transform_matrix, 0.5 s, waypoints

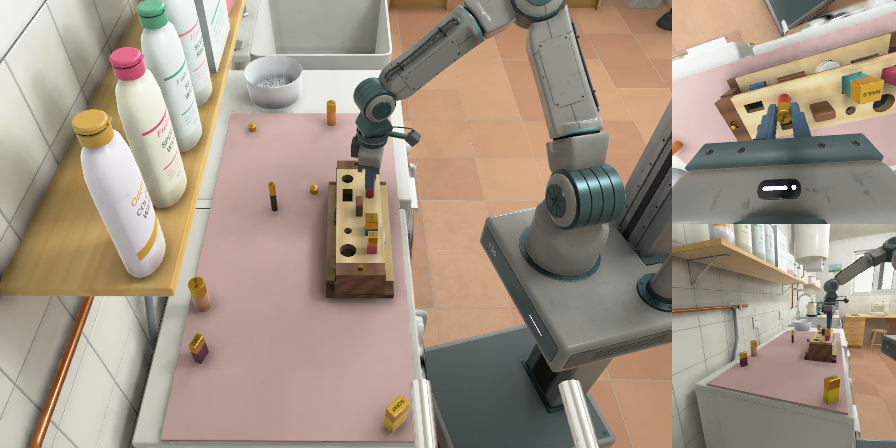R 391 -280 144, 0 0 -100, 42 91 0, 20. Base. Camera 692 601 1038, -16 -65 -75, -97 25 -1
matrix: -0.908 0.419 -0.003 0.391 0.419 0.908 0.002 -0.280 0.004 0.000 -1.000 0.144; gripper: 0.020
base: 0.000 0.000 0.000

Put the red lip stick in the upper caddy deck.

matrix: -0.908 0.419 -0.003 0.391 0.419 0.908 0.001 -0.280 0.003 -0.001 -1.000 0.140; gripper: 0.012
